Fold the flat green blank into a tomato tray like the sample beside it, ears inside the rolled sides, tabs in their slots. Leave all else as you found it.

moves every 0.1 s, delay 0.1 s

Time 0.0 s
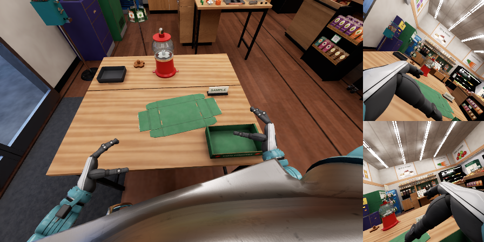C556 R562608323435525572559457568096t515488623i521606624m504606625e590586206 L444613290585513552551508414096t515512623i521394624m504394625e401588179 E483556

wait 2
R500499500e500502499 L500499500e498502499
Re500505498 Le497505499
Re499508497 Le496507498
Re499510496 Le495508498
Re499511496 L500499500e494510498
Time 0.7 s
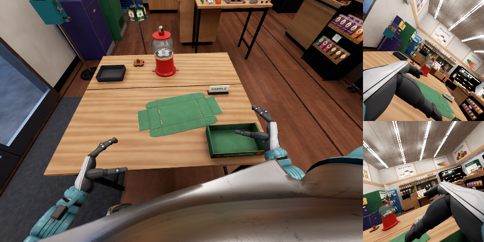C556 R562604323435525572559457568096t515488623i521606624m504606625e590584205 L445609289585513552551508414096t515512623i521394624m504394625e401586178 E483556

Re499513496 Le494512498
Re499514496 Le494512498
Re498514496 Le494512498
Re498513497 Le494512499
Re499513497 L500500500e494511499
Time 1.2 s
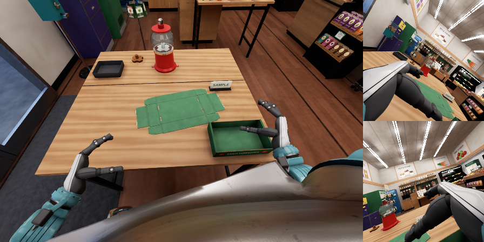C556 R563594320435525572559457568096t515488623i521606624m504606625e590580201 L445598287585513552551508414096t515512623i521394624m504394625e398581174 E483556

R500500500e499512498 Le495510500
Re499510498 L500500500e496509500
R500501500e499507499 L500501500e497507500
Re499505500 Le499505500
hold
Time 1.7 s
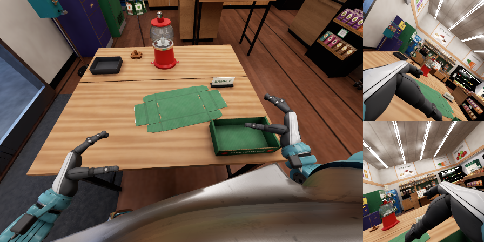C556 R564586318435525572559457568096t515488623i521606624m504606625e590578197 L446590285585513552551508414096t515512623i521394624m504394625e396578172 E483556

hold
hold
hold
B500500497
B500500485
B500500468
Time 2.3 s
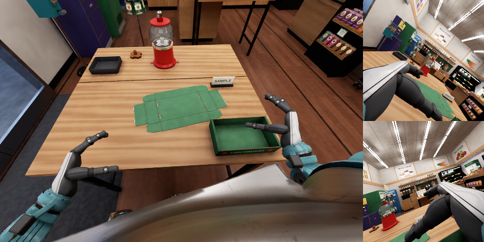C556 R564585318435525572559457568096t515488623i521606624m504606625e590578198 L446590285585513552551508414096t515512623i521394624m504394625e396579172 E483556

B500500453
B500500444
B500500442
B500500448
B500500461
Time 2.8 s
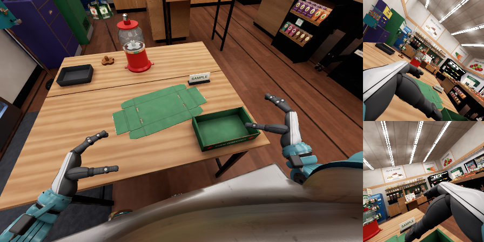C556 R564585318435525572559457568096t515488623i521606624m504606625e591578199 L446590285585513552551508414096t515512623i521394624m504394625e397579170 E483556

B500500478
hold
hold
hold
hold
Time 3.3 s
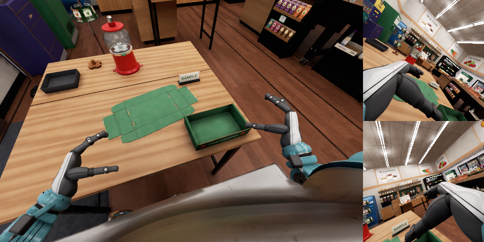C556 R564585318435525572559457568096t515488623i521606624m504606625e590578197 L446590285585513552551508414096t515512623i521394624m504394625e396579172 E483556

hold
E508499
E530497
E554494
E566493
E556494
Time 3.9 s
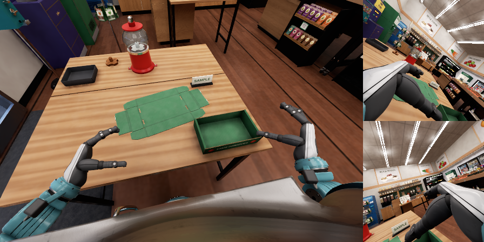C555 R575586308446525580568457559096t515488623i521606624m504606625e584579185 L454591292591513539538508408096t515512623i521394624m504394625e389579187 E491555

hold
hold
hold
hold
hold
hold
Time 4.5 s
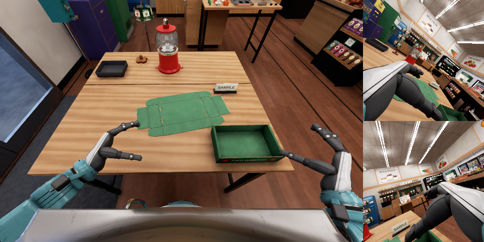C554 R586586295459525588576457548096t515488623i521606624m504606625e576579172 L464591298596513524523508403096t515512623i521394624m504394625e383579205 E500554

hold
R493499522498498493500t500501500i500499500m500499500 L499500517497497502500
R486499543495495487500m500498500 L498500533494494504500
R484499553494494484500t500506502i500496501m500497500 L497500541493493505500
R484500551494494483500t500501501i500499501m500498500 L497500539493493505500
R484500548495495483500 L498500536493493504500
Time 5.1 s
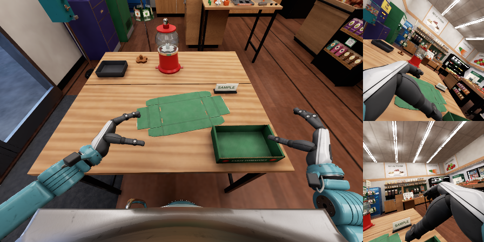C554 R581586312459538583564447556096t515491624i521603625m504604625e579592185 L463591312593520530531502405096t515512623i521394624m504394625e381582215 E500554

R485501546494495483500t500499500m500499500 L498501536492493504500
R486502546494494483500i500499500 L498502536492493505500e500502539
R486502545494494483500t500501500m500501500 L498502534493493505500
R486503542494494483500m500499500 L498502532493493505500
R487503540494494484500t500501500i500499500m500499500 L499502530493493505500
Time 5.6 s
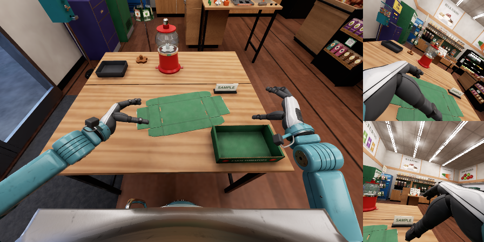C554 R573588336466557574540437567096t515491624i521602625m504604625e588604215 L462593331587532538543492410096t515512623i521394624m504394625e381584236 E500554

R488504539494494484500m500498500 L499503530493493505500
R488505538495495484500t500501500i500499500m500498500 L498504529493493504500
R488506536495495483500 L498504528493493504500
R488506534494494483500t500502500i500499500 L498504526493493505500e513501529
R489507532494494484500t500501500m500499500 L499504525493493505500
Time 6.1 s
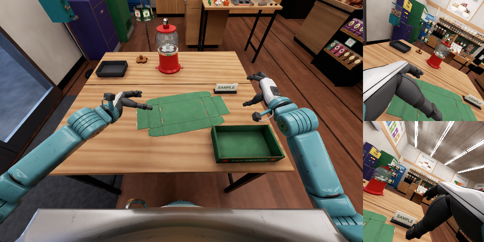C554 R567591356479573565513436576093t515493624i521601625m504601625e596601241 L461595347578544544555484418096t515512623i521394624m504394625e388588251 E500554

R490508531494494484500 L499505524493493505500
R490508529495494484500m500499500 L499506522492494505500
R490508527495494484500t500501500i500499500m500499500 L499506521492493504500
R490509525494494484500 L500506520493493504500
R491510524494494484500m500499500 L500506519493493505500
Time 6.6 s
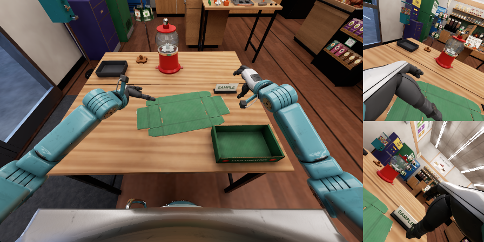C554 R562596371496583555486445582090t515494624i521599625m504600625e598593261 L460598359569557545566478428096t515512623i521394624m504394625e396588265 E500554

R492511522495494484500 L499507517493493505500
R492511520495494484500m500499500 L499508516493493505500
R493512518495494484500 L499508515493493505500
R493512516495495484500 L499508514493493505500
R493513514494495484500 L500509512493493504500
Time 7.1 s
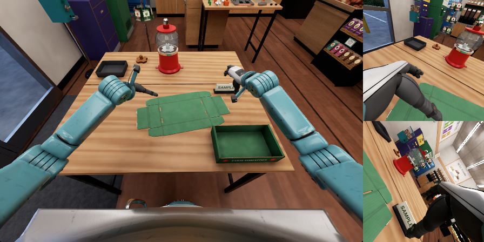C554 R559602382517587547462462584089t515495624i521599625m504599625e594586276 L459603368557569545576476440096t515512623i521394624m504394625e406587276 E500554

R494514513494494484500 L500509510493493504500
R495515511495494484500 L500509509493494505500
R496515509495494484500t500501500i500499500m500499500 L500510508493494505500e513493514
R496515507495494484500 L499513507495495503500e510495509
R497517506495495485500 L499515506498497502500
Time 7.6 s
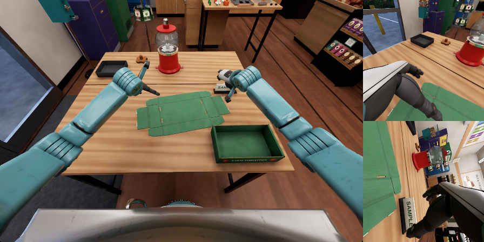C554 R557610388538583541445484582088t515495624i521598625m504598625e587580285 L459608373546578542584475452096t515512623i521394624m504394625e414584284 E500554

R498522504496496489500 L499520504
R499528502498498494500 L499526503500499500500
R500536501 L499530503501499499500
R501540501 L500529502
R501528500 L500518501
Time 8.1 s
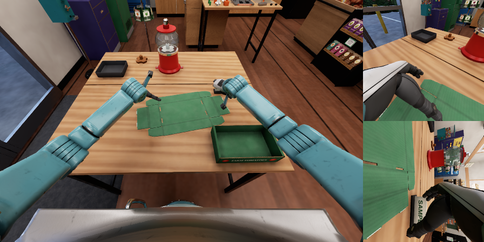C554 R557625390547579539440496580087t516496624i521598625m504598625e581581288 L458621375545579542586476455096t515512623i521394624m504394625e418587283 E500554

R500510500500500500500 L500507500
hold
hold
R499509500 L500509496499500501500
R499517500 L500517493
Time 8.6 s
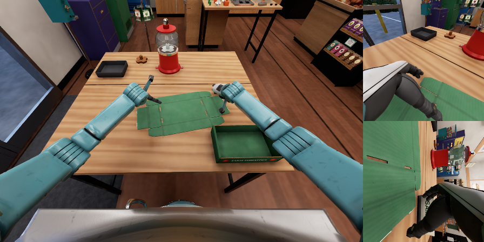C554 R557630390548579539440496580087t516496624i521598625m504598625e579582287 L458625375545579543586476454096t515512623i521394624m504394625e419588282 E500554

R499518500500499500500 L500518495499500500500e499503496
R499513500 L500513498499500500500
R500507500 L500506499
L501503499
hold
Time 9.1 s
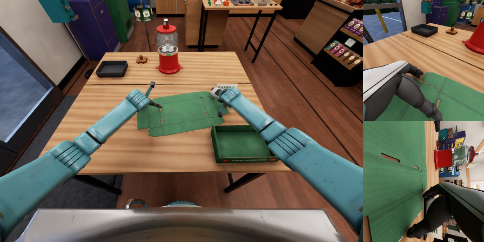C554 R556636390547579540439496579087t514496624i521598625m504598625e576584288 L458631373544580542586476455096t515512623i521394624m505394625e419589280 E500554

hold
R491501497 L493502496499501500500
R480501493 L484501492498502500500m498499500
R466500490499500501500t502500501 L472501489497502501500
R456500488499501501500e482506500 L464501489497502501500
R454500485499502502500i501500500 L460501490497503500500m498498500
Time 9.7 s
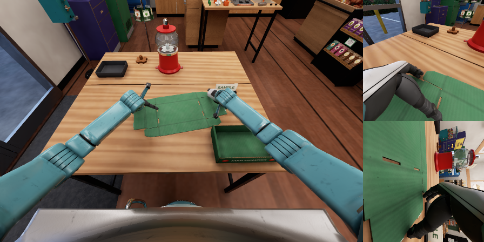C554 R548636387547579539439496579088t514495624i520598625m504598625e573585287 L452631370544581539585477453096t515512623i521394624m505395625e413590278 E500554

R456500483498502502500 L459502490498504500500
R459500478497503503500t502501500 L459502490498505500500e467490484
R462501473497504504500t502501500 L460502489498506501500m498497500e467487484
R466500469496505505500 L461502486498508501500
R470500466495506506500t503501500i501500501 L462502483498510500500
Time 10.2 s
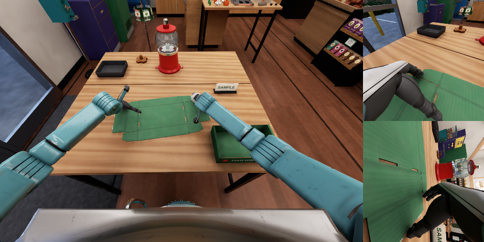C554 R526636376545583534443496582088t514495625i521598625m504598625e563590284 L431631365545583534582476447096t515512623i521394624m505394625e397585270 E500554

R475500462495505507500 L464502480498511500500
R480501459495505508500 L468502475498512501500m497498500
R487501455494505509500i500499500 L474502469498512501500
R492501453494505510500 L479502465498513500500
R497501458495504508500e512513476 L486502464498513499500
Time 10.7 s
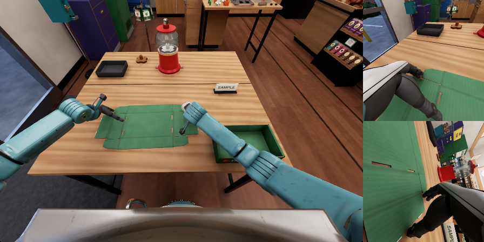C554 R513636355536591523452497588087t515496624i522598626m504598625e561598274 L414631353549584522570477432096t515512623i521394624m504393625e381577257 E500554

R500501466496503506500 L491502466499512499500
R502502476497503504500 L496502474499510499500m498501500
R502502483t502499500i499500500 L498502482498507499500
R502502491 L500502490498504499500m498502500
R501502497500501500500 Lm498503500
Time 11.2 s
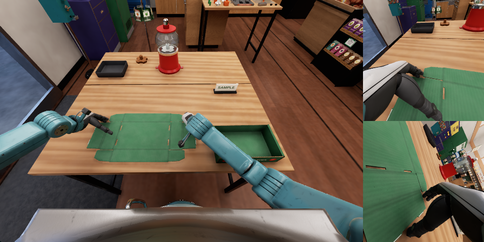C554 R512636339527595515457498590087t516496625i521598626m504598625e566603265 L410631338553584512555477420096t515512623i521394624m504391625e372567246 E500554

Lm499503500
Lm499504501
Rt502499500
L501502499
R502501501 Lm499504501
R503501502 L503503500 B499501500
R504501503 L504502501m500504501 B498503500
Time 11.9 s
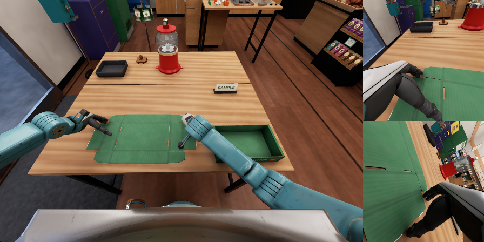C554 R512636337527595515458498591087t516496625i521598626m504598625e566604264 L410631337553584511554476419096t515512623i521394624m503393625e371566246 E500554

R504502503 L505502501 B498504500
R505502503t501499500 L506502502 B498505500
R507501504t501499500 L507502503 B497505500
R508501505 L508502504 B496506500
R509501506 L509502504 B495507500
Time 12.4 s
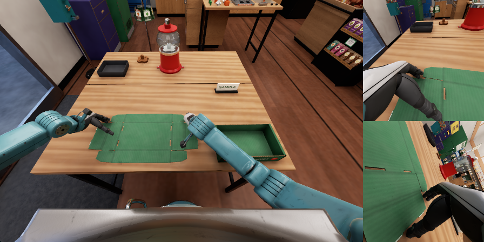C554 R514636339527595515458498591088t515495624i521598626m504598625e567603264 L412631338553584511554476419096t515512623i521394624m504395625e373568247 E500554

R509501506 L510502504 B495508501
R510501506 L511502505m499501501 B495509501
R511501506t500501500 L512502506 B494510500
R511501507i501500500 L512502506m499500500 B494510500
R512501507 L513503506 B493511500
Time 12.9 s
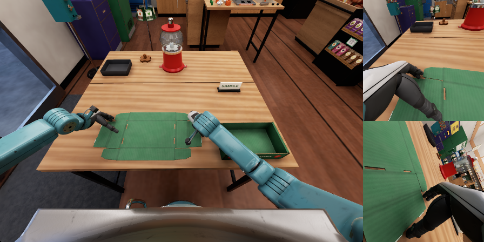C554 R519636342527595515458498591089t516495624i521598626m504598625e570602265 L417631341553584511554476419096t515512623i521394624m504395626e375571250 E500554

R513501508 L514503507m499500500 B493512500
R513501508 L514502507 B493512500
R514501509t500501500 L514502508m499499500 B493513501
R515501509t500502500i500499500 L515502509 B492513501
R515501509i500499499 L515502509 B491513500
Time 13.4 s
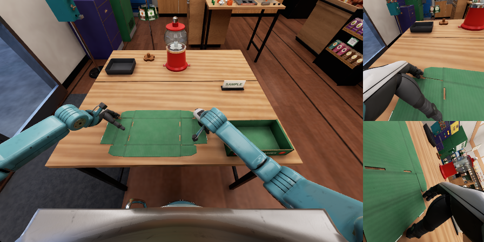C554 R526636346527595515458498591088t515495624i521598626m504598625e574601266 L424631345553584511554476419096t515512623i521394624m504395625e379576254 E500554

R515501509t500502500 L515502508 B491514500
R515501509 L516502508m499498500e509505512 B492514501
R515501510i500501500 L516502509 B492514501
R515501510 L516502509 B492514500
R515501509i500501501 L516502509m498498500 B491514500
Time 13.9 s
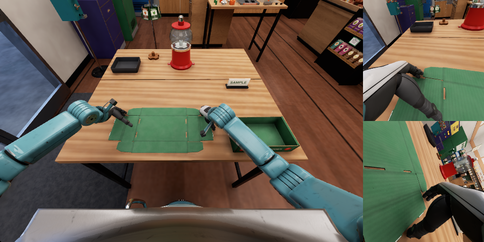C554 R534636350527595515458498591087t515495624i521597625m504598625e578599267 L432631350553584511554476419096t515512623i521394624m505394625e384579260 E500554

R515501509 L516502509 B491514500
R516501509 L515502509 B492514501
R515501509i500499500 L515502509 B492514501
R515501509t500501501 L515502509 B492514500
R514501508 L514503508 B492513500
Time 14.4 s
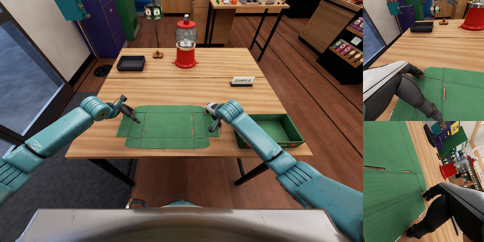C554 R542636355527595515458498591087t515496624i521598626m504598625e582597269 L440631355553584511554476419096t515512623i521394624m504394625e390582266 E500554

R513501508 L514503508 B492513500
R513501508t501500500 L514502508 B492512501
R513501508 L513502507499500500500 B493512501
R512501508t502499500 L512502507m498498500 B494511500
R511501507 L511502507 B494510500
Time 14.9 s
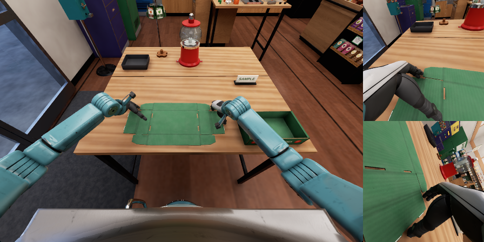C554 R549636359527595515458498591086t514496625i521598625m504598625e585595270 L447631359553584511554476419096t515512623i521394624m504394625e397584271 E500554

R510501506 L510502506 B494510500
R510501505 L510503505 B494509500
R509501505 L508503505 B495508500
R508501505 L508503505 B496507501
R507501505 L507502504m499498500 B496507500
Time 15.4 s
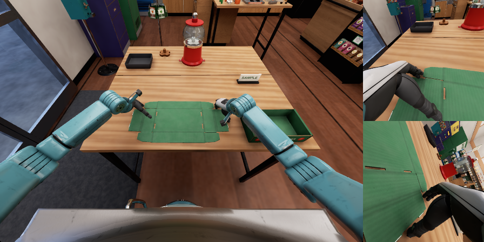C554 R555636362527595515458498591086t515496625i521598625m504598625e588594271 L452631362553584511554476419096t515512623i521394624m504394625e401585274 E500554

R506501504 L506503503 B496506500
R505501503 L505503502m499497499 B497505500
R504501502t501500499 L504502502 B498503500
R502501502 L502502502499500500500 B499502500
R502501501 L501502501
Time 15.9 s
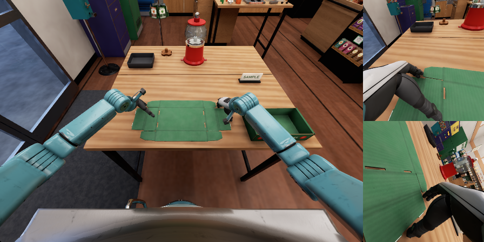C554 R557636364527595515458498591087t515496625i521598625m504598625e588593272 L455631364553584511554476419096t515512623i521394624m505393625e404585276 E500554

R501501501t501500500
hold
Lm498497500
Rt500501501
hold
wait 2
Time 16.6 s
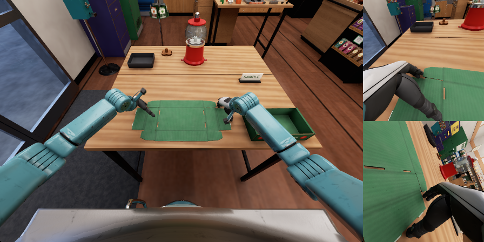C554 R558636364527595515458498591088t516495624i521598625m504598625e589593272 L456631364553584511554476419096t515512623i521394624m504394625e405585276 E500554

R499501492502501497500 L498501491500503499500
R498502482503501494500t499501500 L496502480500505498500
R498502470501500498500 L495503468499507499500
R500501462498500504500 L497503459498508501500m499501501
R501501458498500505500t501499500 L498503454498508501500m499503501
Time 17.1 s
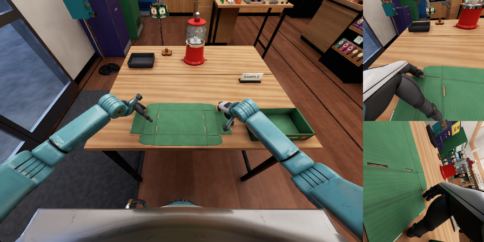C554 R558636355531594516458498591087t514497625i521599625m504598625e591595267 L454631355554584507547477415096t515512623i521394624m504390624e399586271 E500554

R501501458 L498503454498507500500m499504501
R500501462499499501500t502499500 L497503459498507500500m498505501e477492477
R500501469 L498502467498506500500m498505501
R500501478t502499500 L499502476498505499500
R500499485 L499501483498505499500m498504501
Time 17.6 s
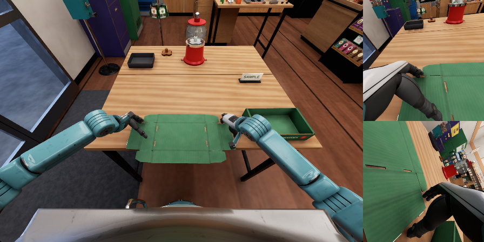C554 R558636336527595515458498591087t514496625i521598625m504598625e599597252 L453631335554584501537477410096t515512623i521394624m504392625e387583258 E500554

R503489497499501501500t502499500 L498492493499506500500
R505479508498502503500t501500500 L497483501500507500500m499503501
R502480513495505507500t500501500 L500482503503506500500m501500500
R496486513491508510500t499500500 L503488499507505501500m501498499
R491490514489509512500t499504500i500497500m500498500 L508492494510504502500m501498499
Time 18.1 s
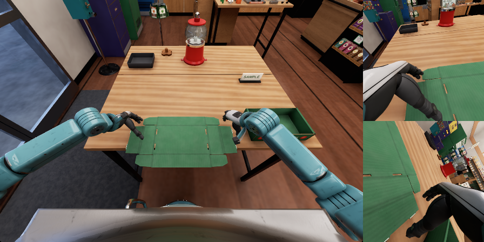C554 R558629337521597508463500593087t516496625i521598625m504598625e601595253 L452625332553585497528480406096t515512623i521394624m503396626e383579257 E500554

R488491514489509512500t499502500i500498500m500499500 L513493491511504502500
R486492514490509512500t500504500i500498500m500498500 L518494488511504502500
R483493514490509512500t500499500i501500500m500499500 L521494486511504502500
R480494514489510512500t500503500i500497500m500498500 L524494484511503502500
R478494514489510512500t500499500i500501500m500499500 L526495482511503502500
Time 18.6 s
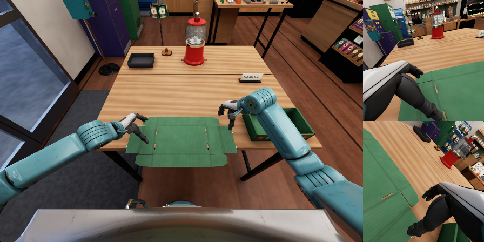C554 R550625344498599486477513597082t515498625i521595626m504596625e592595265 L461622327550586511521500402096t515512623i521394624m504394625e384583252 E500554

R477495513490509513500t500504500i500498500m500499500 L528496481512504502500e512517490
R476496513490509513500t500501500i500499500m500498500 L529497480512504502500e514517490
R474497512490509512500t500503500i500497500 L530497480511504502500
R473497512490509512500t500500499i500499500m500498500 L529497481511504502500
R473498511490509512500t500503500i500498500 L528497481511503502500
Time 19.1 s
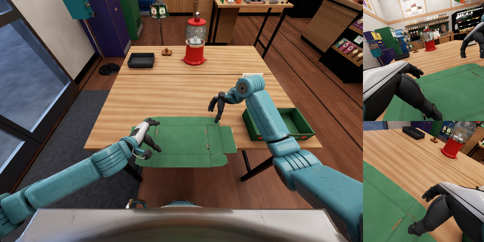C554 R536622350472591470489529595076t515502625i521593625m504594625e580593276 L476619317548584526514522403096t515512623i521394624m504394625e391592246 E500554

R472499510490509512500t499500500i500499500e484492514 L527498482511503502500
R472499509490510512500t500499500m500499500e492490514 L525499483512504502500
R473500508490510512500e495489513 L522500485512504502500
R474501506490509512500t500499500e494491510 L519500487511504502500
R474501505490509512500e489495507 L515499490511503502500
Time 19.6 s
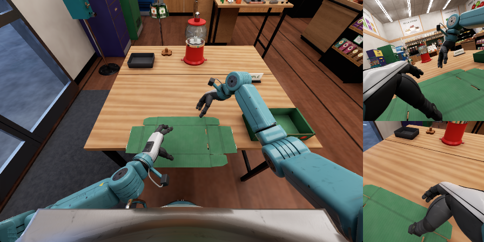C554 R520621354447575460497545589075t515502624i521592625m504592625e572589284 L489618309547579540507542410096t515512623i521394624m504394625e401600239 E500554

R474505504493507509500 L510500492511503502500
R472508502496504505500 L506503495510503502500
R471514500 L503511498
R472518499 L501518499502501500500
R482513500 L500514500
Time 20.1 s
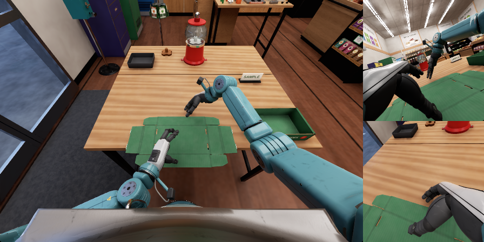C554 R505625355436565458499554584076t515501624i521592625m504592625e564587287 L493621306546573550501556417096t515512623i521394624m504394625e404602233 E500554

L499506500
R500500500 Le498498504
L500500500
hold
Rt500502500i500499500m500498500 L500501501
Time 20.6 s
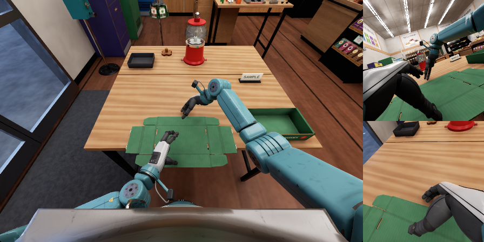C554 R502628355436565458499553585076t515501624i521592625m504592625e560587287 L493624306546573550501556417096t515512623i521394624m504394625e403602233 E500554

R500501500t500504500i500497500 L498506503500501500500
R499501501t500502500i500498500m500498500 L496512505
R499502501t500504500i500498500m500498500 L496514505
R499501501500501500500t500509500i500494500m500496500 L498513503
R499502500t500502500i500498500m500499500 L500511501
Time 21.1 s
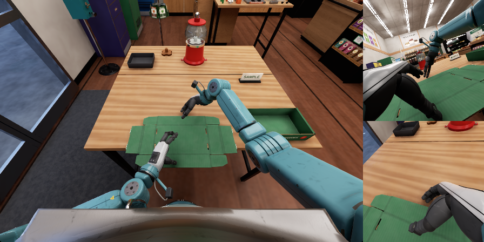C554 R502628356436565459499553585070t515504624i521589625m504590625e560587287 L492628308547573550501556417096t515512623i521394624m504394625e403602233 E500554

Rt500508500i500494500m500496500 L501510500
R500502496501500500500t499500500i500499500m500499500
R500502491503500500500t500507500i500495500m500497500 L500502500
R500502488503500500500t500499500i500499500
R500502488503500500500t500503500i500497500e512510488
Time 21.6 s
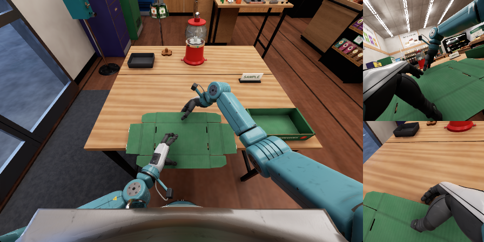C554 R501629354436566460500551586058t515512625i521583625m504586625e561589284 L492632308547573550501556417096t515512623i521394624m504394625e404603232 E500554

R501503488503500500500t501513498i500491499m500494499e514509490
R500502488503500500500t500501500i500498500m500495500e513507490 L500499500
Rt500506500i500495500 L500496500
R500500498t499494500i500503500 L500492500
R500501500t500496500 L500488502
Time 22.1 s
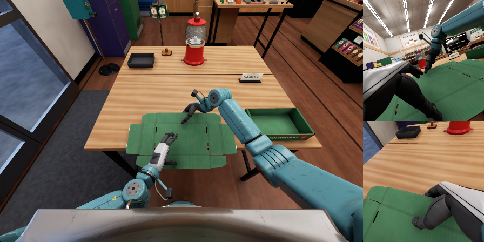C554 R501630348436568464500547588044t515519624i521577625m504580625e566594280 L492630308547573550500556417096t515512623i521394624m504394625e404603232 E500554

L500485505
L500481519
L500479535e500497534
L500484546
L500493550
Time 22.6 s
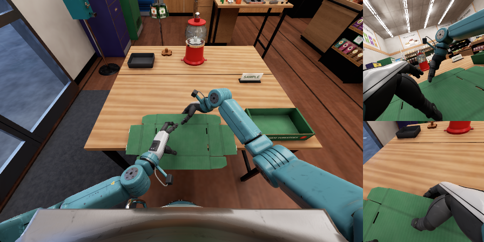C554 R501630348436568464500547588050t515514624i521580625m504580625e566594279 L492621319547573550500556417096t515512623i521394624m504394625e403602240 E500554

L500499548
L500503543
L500506529
L500510514e503499508
L500512504e502500502
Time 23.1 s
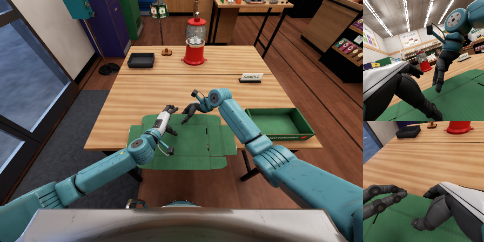C554 R501630348436568464500547588050t515514624i521580625m504580625e566594279 L492622339547573549500556417096t515512623i521394624m504394625e408600255 E500554

L500514501e504503497
L500514500e505504495
L500515500e504504495
L500516500500500501500e506505494
Ri501496500 L500517500
